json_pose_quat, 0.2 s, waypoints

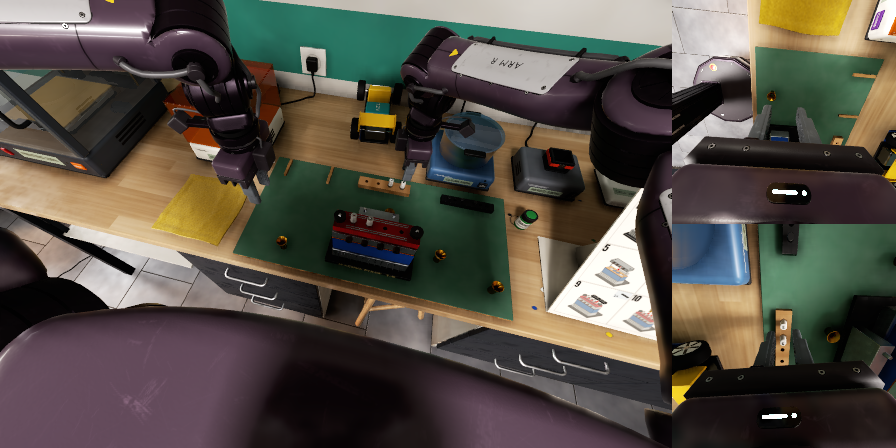R 605 -43 851, 0 0 -100, -99 -13 0, 24. L 400 241 947, 0 0 -100, 100 0 0, 35. Base. Camera 122 18 1359, 50 12 -86, 24 -97 0
{"right": {"position": [0.605, -0.043, 0.851], "rotation": [0.002, 0.750, -0.661, 0.000], "gripper": 0.024}, "left": {"position": [0.400, 0.241, 0.947], "rotation": [0.000, 0.708, 0.707, 0.002], "gripper": 0.035}, "base": [0.000, 0.000, 0.000]}

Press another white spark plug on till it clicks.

{"left": {"position": [0.400, 0.240, 0.947]}}
